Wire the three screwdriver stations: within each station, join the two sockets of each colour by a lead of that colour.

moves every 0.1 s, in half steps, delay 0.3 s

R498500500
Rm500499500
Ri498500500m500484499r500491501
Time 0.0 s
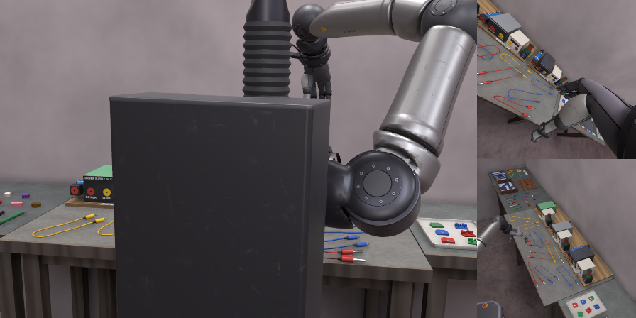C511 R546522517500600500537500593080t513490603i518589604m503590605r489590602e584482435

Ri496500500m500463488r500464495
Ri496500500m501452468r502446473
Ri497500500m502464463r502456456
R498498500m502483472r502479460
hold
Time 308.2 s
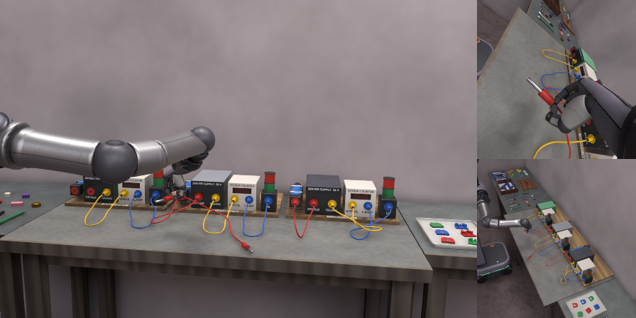C511 R462589573500600500425500566000t515531590i516544591m505537553r491536547e441548498

R405500506500452500500
R384502512500422500500
R374504515498398501500
R374504515498384501500
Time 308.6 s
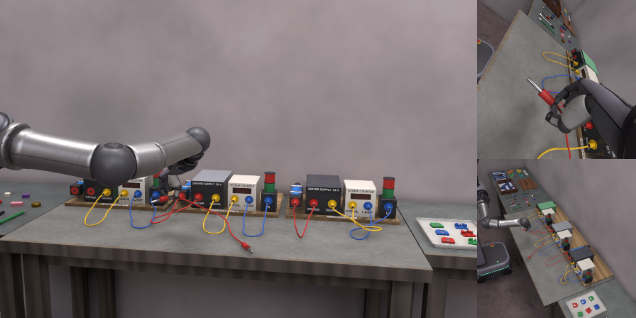C511 R457590573500600500423500564000t515531590i516544591m505537553r491536547e441549496

R377504513498376501500
R383504515498372501500
R387504515498370501500
R392504515498370501500
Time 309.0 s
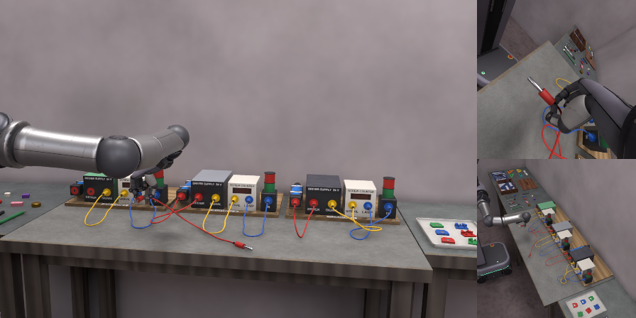C511 R437590575501600500402501518000t515531590i516544591m505537553r491536547e442545503

R395502513498370501500
R397502512498370501500e464456622
R399502516500370500500
R399506521500370500500
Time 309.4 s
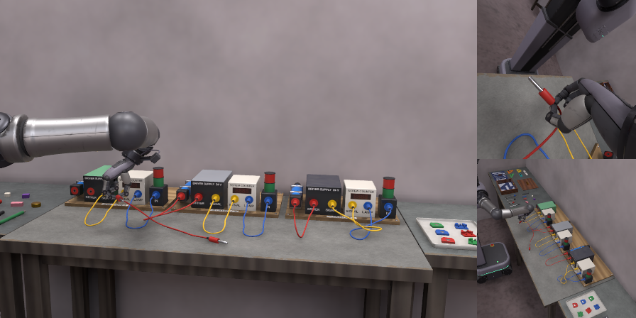C511 R419591577501600500415501447000t515531590i516544591m505537553r491536547e442534521

R399506525500368500500
R399508529500368500500
R398510537500370500500
R398512546502372499500
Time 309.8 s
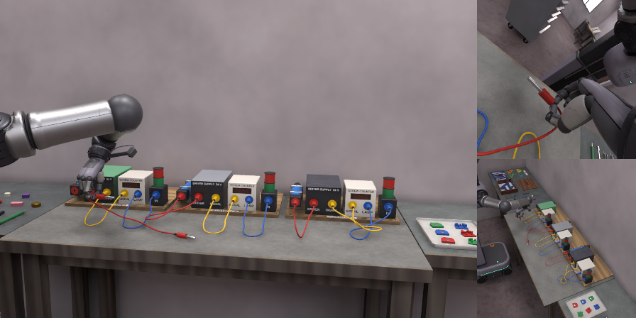C511 R402592580502600500474500404000t515531590i516544591m505537553r491536547e435526541

R400516555502374499500e390470589
R404520572502376499500e387480579
R410524589502382499500
R423532611500402500500
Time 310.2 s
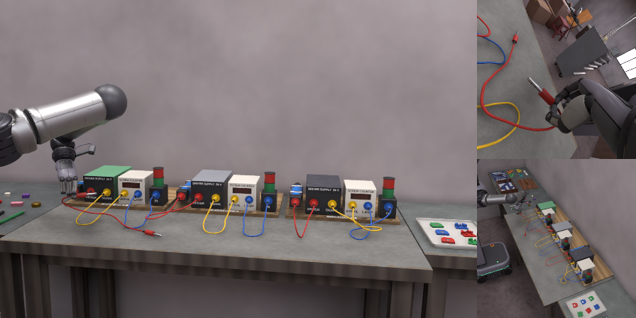C511 R386594586502600501547500412000t515531590i516544591m505537553r491536547e421522560

R438536628500426500500
R462536628501456502500
R482532613
R497524584503494501500
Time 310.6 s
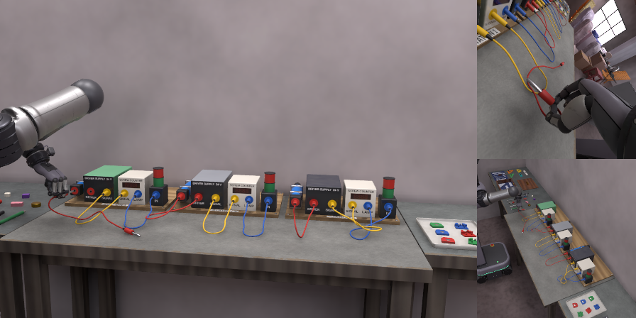C511 R371598600501600502592500460000t515531590i516544591m505537553r491536547e403520572

R503516556
R504508531
R503504516
R501500506
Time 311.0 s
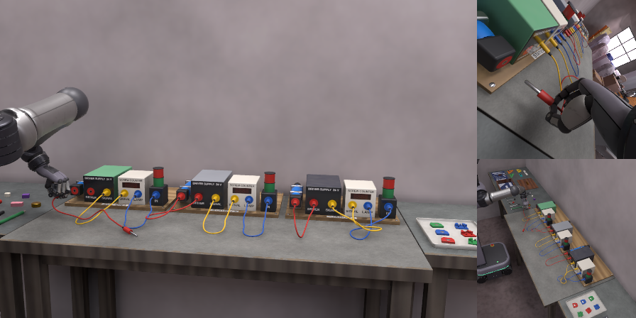C511 R366604619500600502598500479000t515531590i516544591m505537553r491536547e392526578

hold
hold
hold
hold
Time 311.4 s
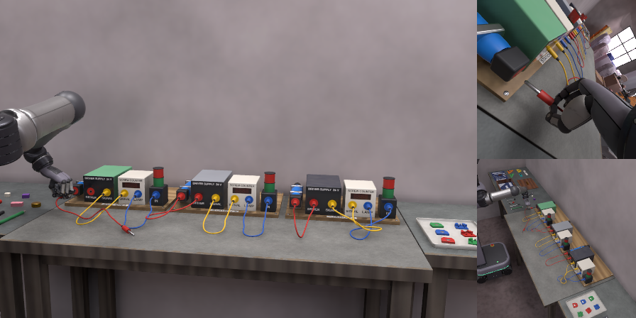C511 R367605623500600503598500479000t515531590i516544591m505537553r491536547e390528579

hold
R501498497
hold
hold
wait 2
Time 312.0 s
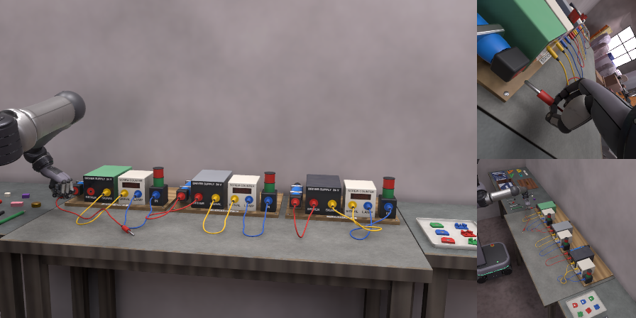C511 R367605623500600503598500479000t515531590i516544591m505537553r491536547e390528579

R498496501505500497500
R497496504512502497500
R497496508513502496500
R496498511513502496500
R500498513
R500498513
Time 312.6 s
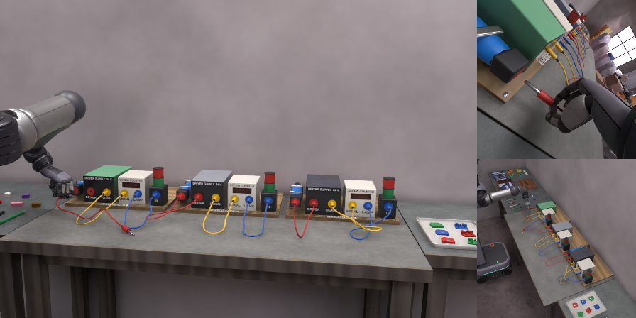C511 R367605623501600505598500478000t515531590i516544591m505537553r491536547e390527579

R501498515
R502498517
hold
R502500508
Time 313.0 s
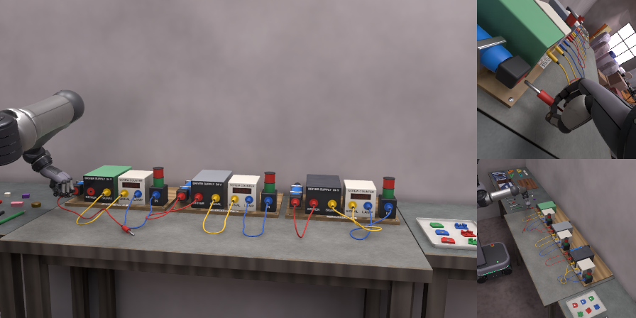C511 R367605626503599511597499478000t515531590i516544591m505537553r491536547e389527579

R499500503
hold
hold
hold
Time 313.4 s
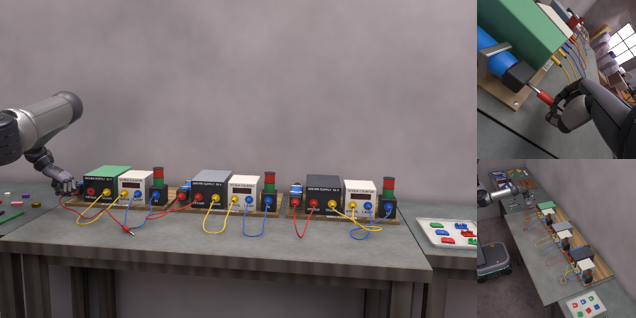C511 R367605628503599511597499478000t515531590i516544591m505537553r491536547e388528580

R500498509t502514492i503486491
R503498519t502515492i503486490
R502498528
R502498532t502515491
R501496533
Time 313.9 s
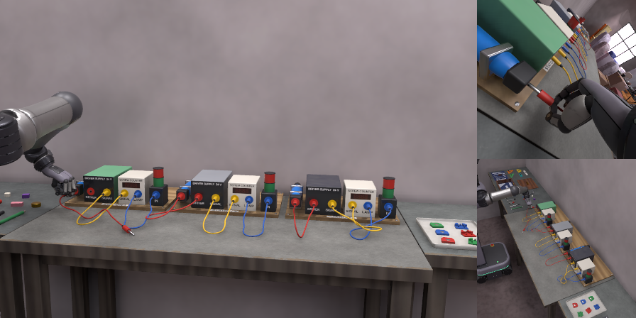C511 R367605629503599511597499478000t515531590i516544591m505537553r491536547e388528580

R497496530
R496496529
R496496529
Ri504484488
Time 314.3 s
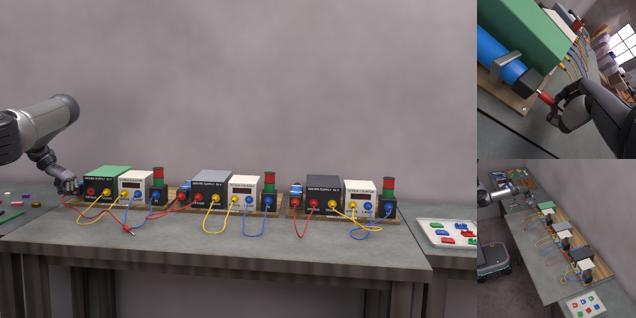C511 R368605633503599510597499477000t513532590i516544592m505537553r491536547e385530580

hold
hold
hold
R499496507
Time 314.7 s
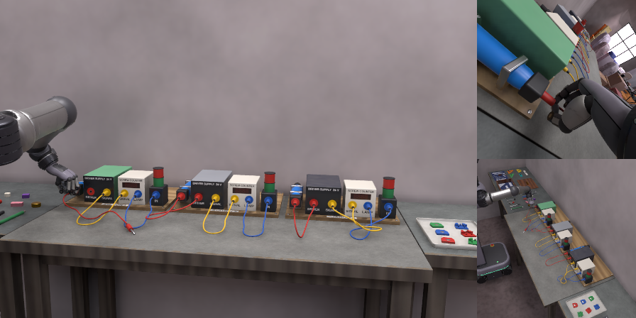C511 R368605635503599510597499477000t513533589i515546593m505537553r491536547e383532581

R501496502
R501498497
R502498495
hold
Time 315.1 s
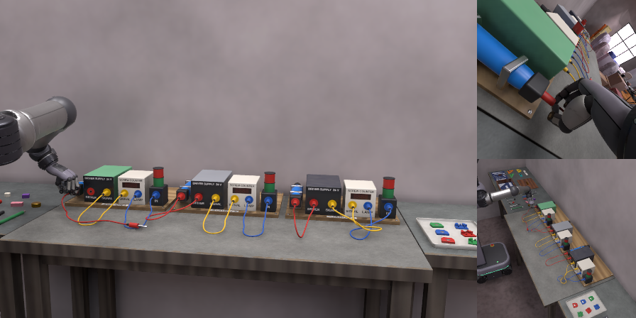C511 R368605635503599511597499477000t513533589i515546593m505537553r491536547e383532581

hold
hold
hold
R499496498t502511494i503486490m500500501
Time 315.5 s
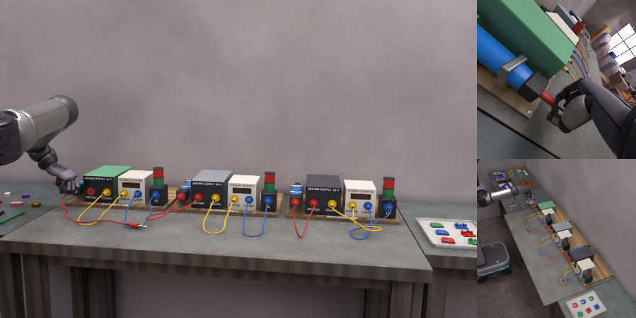C511 R368605635503599511597499478000t514533589i516545592m505537553r491536547e384531581

R501492497t501503498i501496495m500500504r500499503
R503478492501502502500t501493502i500507498m500499505r500499504
R511460481501506502500t501490502i499511500m500499508r501497506
R530444461501520502500t500490502i498512501r500498506
R553440441500538504500t500494500i499507501r500499504
R579446421499560507500t500498500m500501502
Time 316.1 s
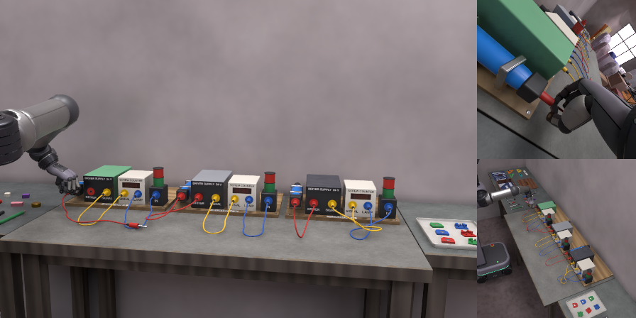C511 R368604635503599511597500477000t514531589i516546591m505537556r491535549e385530581

R597458408499576512500r500501501
R607472401500588513500
R609482400502596513500i500499500
R609490400503602512500
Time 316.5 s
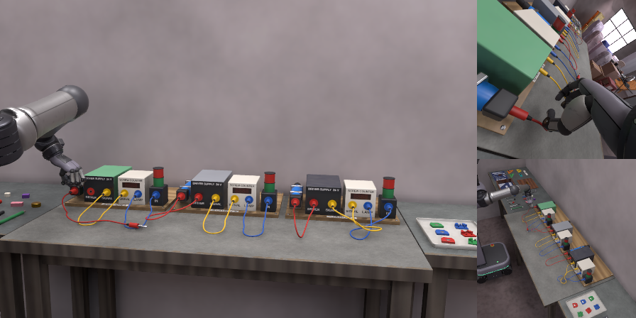C511 R376595627502599511592502461012t514522591i514557592m505536562r491533555e395523577

R607496401505606511500
R607504401507606510500
R606510402509604509500
R606520402509600509500
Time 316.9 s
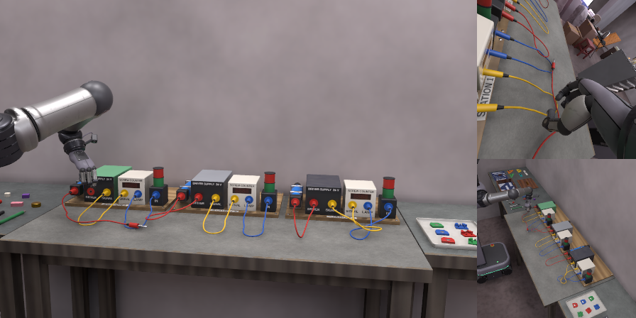C511 R394591611501599512560509420012t514522591i514556592m505537562r492534556e414520565

R602530403510594506500
R591546413509580505500
R575556430507564501500
R551560450504544500500
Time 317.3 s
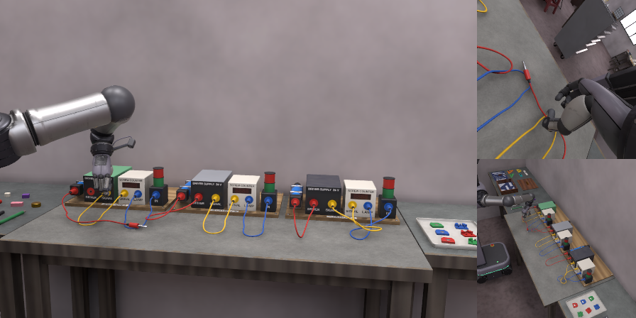C511 R412593595503599516504516401012t514522591i514556592m505537562r492534556e432523546

R531554472503528501500
R514542487
R506528495
R501516497
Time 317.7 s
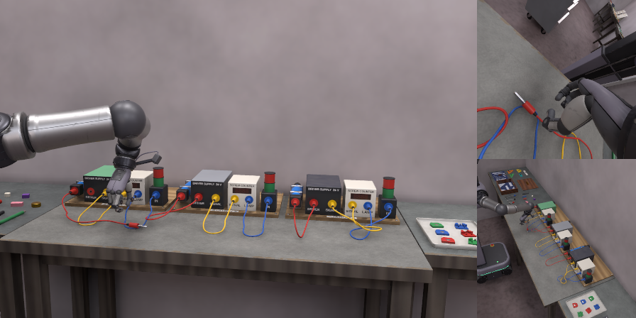C511 R426601582508598518464520409012t514522591i515556592m505537562r492534556e440531529

hold
hold
hold
hold
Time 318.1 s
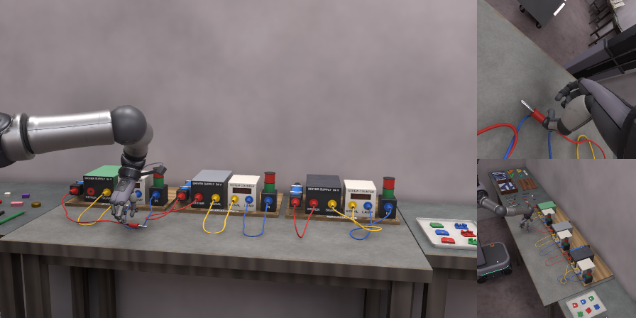C511 R428607581508598518458520411012t514522591i514556592m505537562r492534556e441533528

hold
hold
R498498501
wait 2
R495486503
R488476503
R473476513501496497500
R460486519e494496521
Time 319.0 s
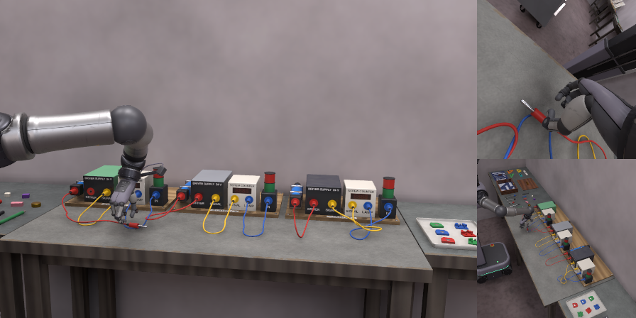C511 R428607581508598518459520411012t514522591i515556592m505537562r492534556e441533528

R460502519501496497500e493496526
R471516514500496500500e494500523
R485518505e496504515
R492514502e499506507
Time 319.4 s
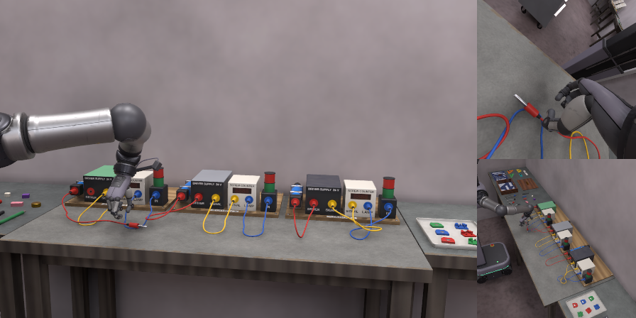C511 R424604583509598519460521411012t514522591i515556592m505537562r492534556e440531529

R496508500e499504503
R498504501
hold
hold
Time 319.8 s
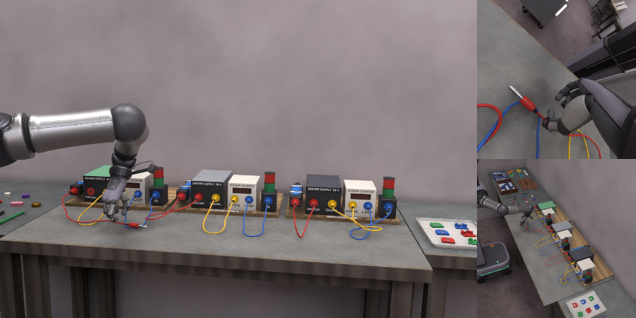C511 R421607584509598519462521410012t514522591i515556592m505537562r492534556e440532532

hold
R511510508487500506500
R520524517476498510500
R525536523469498513500
R522538523470498512500
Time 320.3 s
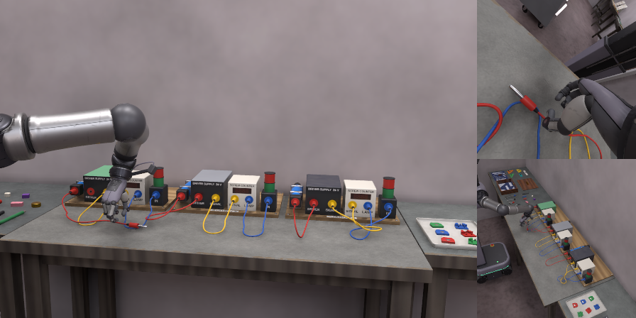C511 R421608584509598519462521410012t514522591i515556592m505537562r492534556e440532533

R513530514482498509500
R505520506
hold
R499502498500500500500
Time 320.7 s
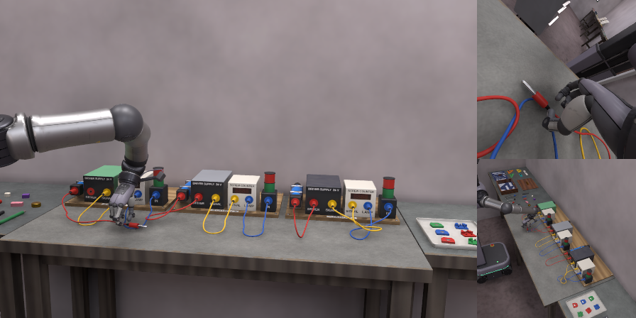C511 R425613587502600504462505408012t514522591i515556592m505537562r492534556e435533543

hold
hold
hold
R500494500t500505500i500495500
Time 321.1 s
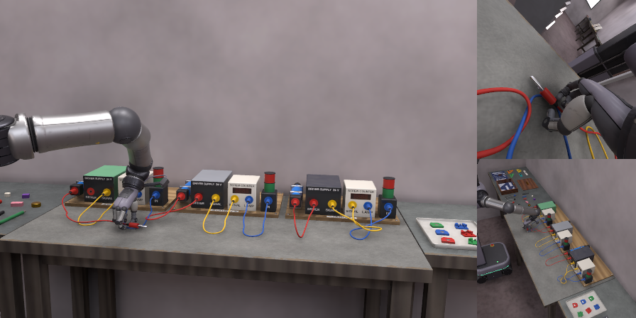C511 R425615587500600500462500407012t514522591i515556592m505537562r492534556e434535547

R500492500
Ri501495500
Ri501495500
Rt500501500i501495500
Rt500502500i500495500
Rt500502500i500495500
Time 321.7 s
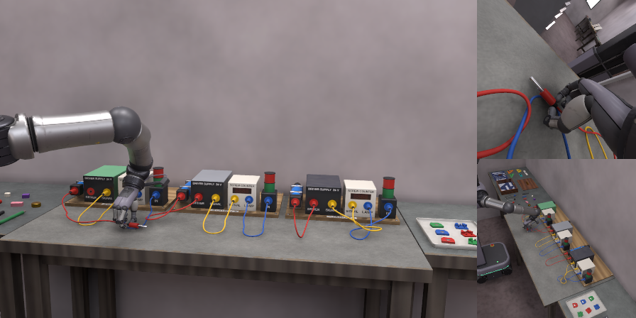C511 R426615588500600500462500407005t514526591i515552592m505537562r492534556e434535547

Rt500504500i500495500
Rt500504500i500498500
Rt500503498i500497498
Rt501507496i502492495m500500498r500500498
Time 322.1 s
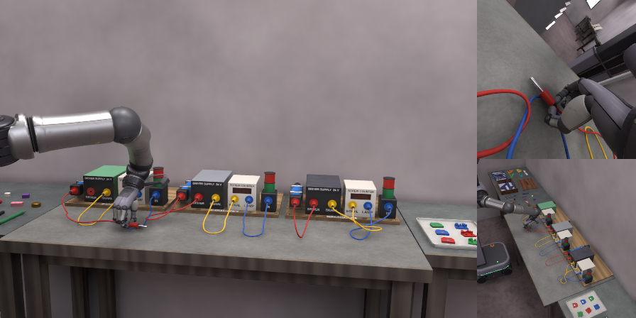C511 R426615588500600500462500407001t515528591i515546592m505537562r492534556e434535547

Rt502511494i503489493m500500497
Rt502512494i502488493r500500497
Ri501489493m500500497
Rm500500497r500500498
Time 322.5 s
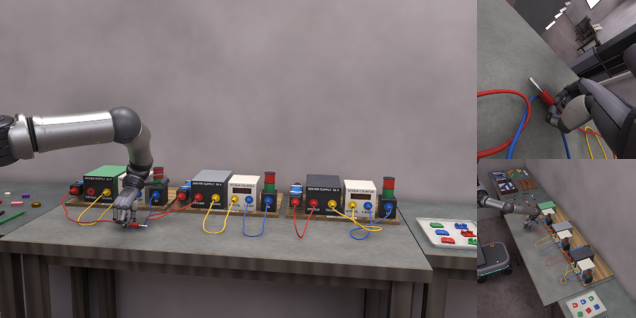C511 R426614588500600500462500407000t514530591i516545592m505537562r492534555e434535546

Rr500500498
Rm500500497r500500498
hold
Rm500500498r500500498
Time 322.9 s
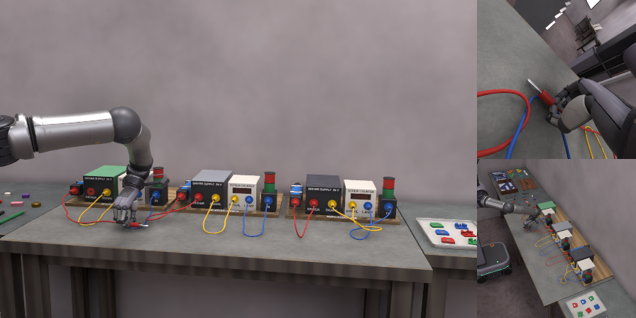C511 R426615588500600500462500407000t514531590i516544592m505537558r492534552e434535547

Rm500500498r500501498
R497490499
R497476499500498500500
R492452502500488500500m500501498r500501498
R485426505500472500500
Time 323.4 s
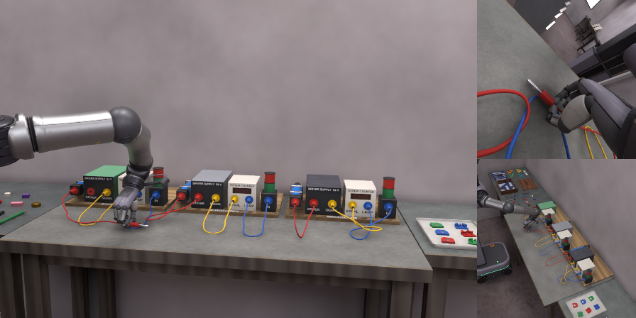C511 R426615588500600500462500407000t514531590i516544592m506537554r492535549e434535547

R466408512500450500500
R443402521499430498500
R420414532499414498500
R402438541499404498500
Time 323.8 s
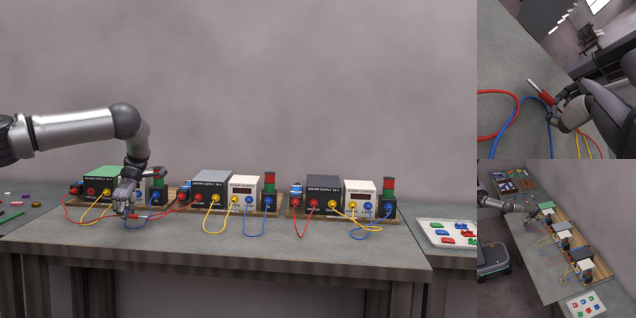C511 R424606588500600501470501404000t514531590i516544592m506538552r492536547e434532545

R391462546500398500500t502512493i503488492e434450570
R388484548500396500500
R389498550500394500500
R390512554500396500500
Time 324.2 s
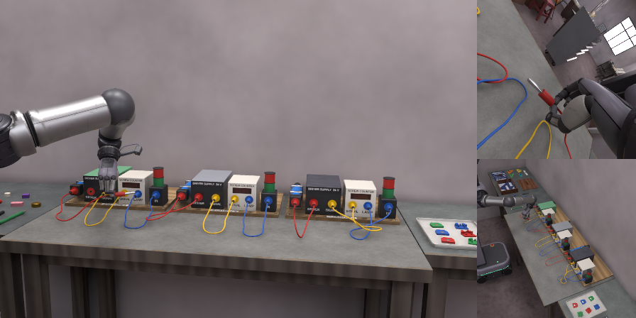C511 R412593594500600501519500402000t514531590i516544592m506538552r492536547e429524551

R396522564500398500500
R402534577502402499500
R420544583502414499500
R444548581502430499500
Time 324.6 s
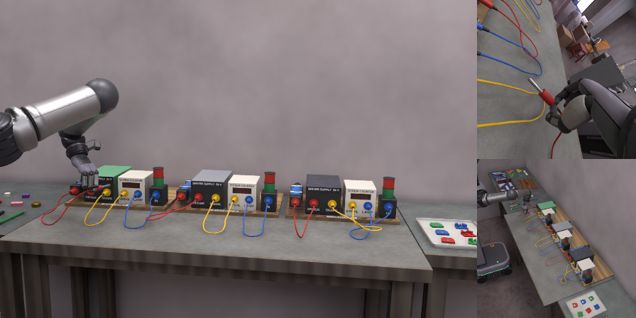C511 R394593602500600500571500430000t515531590i516544592m506538552r492536547e417519563

R470544566501452502500
R488534548501474502500
R497522530
R501512515
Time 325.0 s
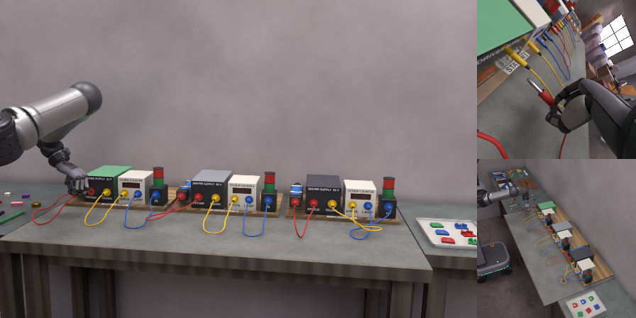C511 R381601616500600500596500470000t515531590i516544592m506538552r492536547e403521573

R499504507
R501502502502500499500
R500500500
hold
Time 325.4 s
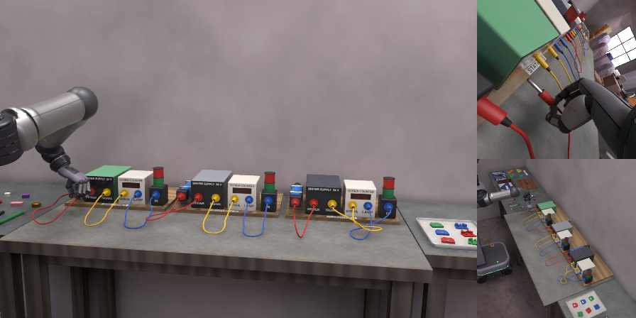C511 R381605621499600500598501478000t515531590i516544592m506538552r492536547e400525575

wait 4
R498498496
hold
hold
hold
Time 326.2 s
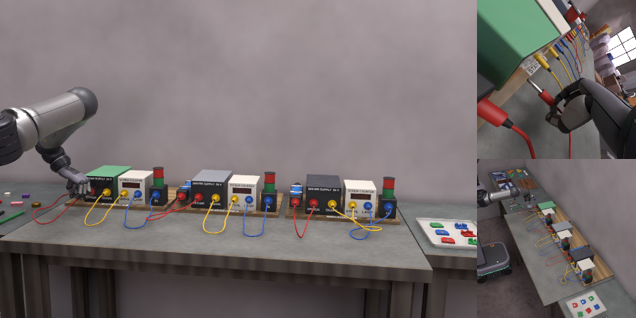C511 R381605621500600501598500478000t515531590i516544592m506538552r492536547e399525575

R499496507496500500500
R500496513492500502500
R500496518492500502500
R499496521494500501500
R501496520
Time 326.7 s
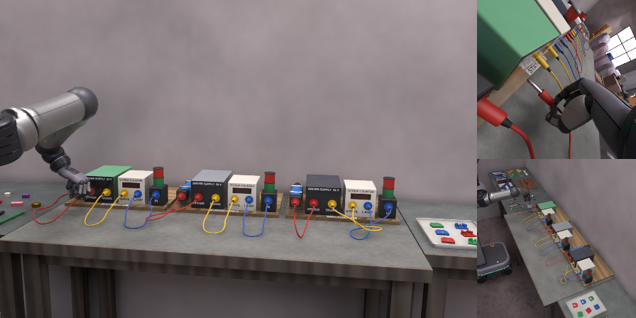C511 R381605621500600501598500478000t515531590i516544592m506538552r492536547e399525575

R501498520
R501498515
hold
R499498503
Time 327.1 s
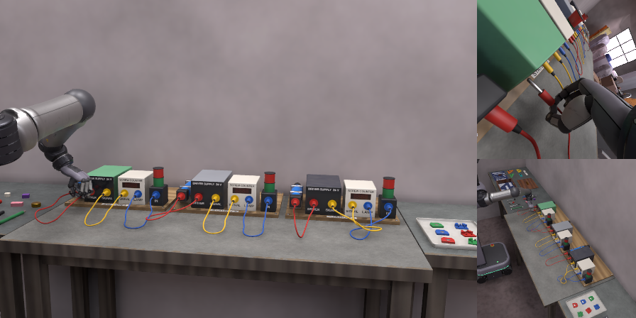C511 R381604624499600496598500478000t515531590i516544592m506538552r492536547e397526577

hold
hold
R500498509t502515492i503486490
R501498520t502515491i503485489
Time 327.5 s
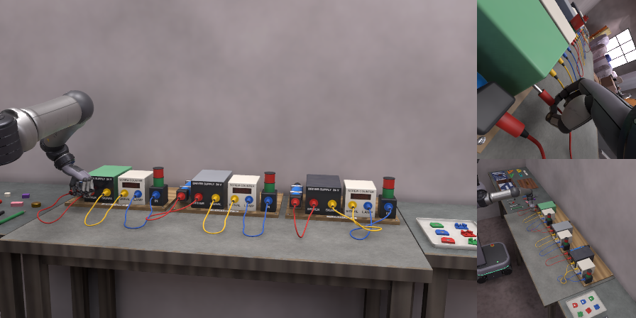C511 R381604626499600496598500478000t515531590i516544592m506538552r492536547e396527577

R501498529t502516491
R501498533
R500498531
R497496530
R496496529
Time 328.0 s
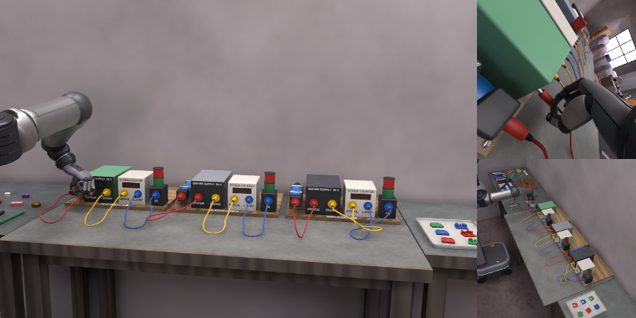C511 R382604629499600496597500478000t514531590i516544592m506538552r492536547e394528578

R495496527
hold
R497496517i504483487
hold
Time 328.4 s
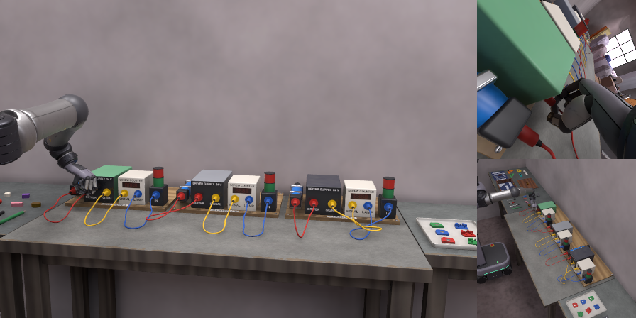C511 R382604632499600496597500477000t513532590i516545593m506538552r492536547e391530579

hold
R500498509
R502498504
R502498499
R503498496
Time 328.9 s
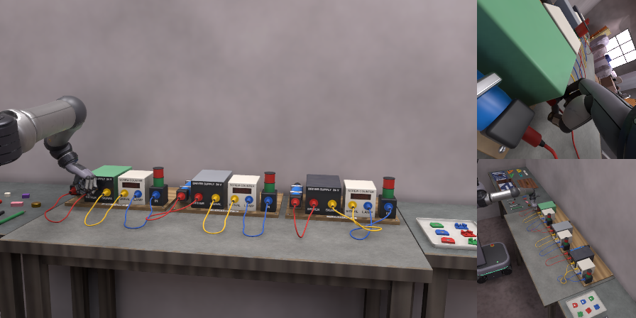C511 R382604633499600496597500477000t512533589i515546593m506538552r492536547e391531579

R501498497
hold
hold
hold
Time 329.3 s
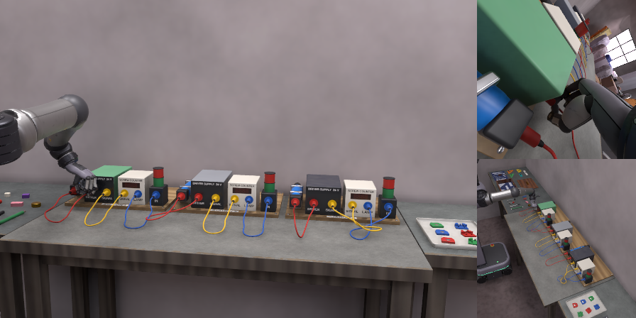C511 R382604633499600496598500478000t513533589i515545593m506538552r492536547e392530579

R500496500t503511494i503486489m500500501r500500501
R499492498t501498501i500501496m500500503r500499504
R499478494t499483503i498518499m500498507
R497458486t498478502i497524499m500499506r500498506
R496430469t498479500i497523500m500500505r500499506
R491408449t500488499i499511500m500500504
R488392426r500500502
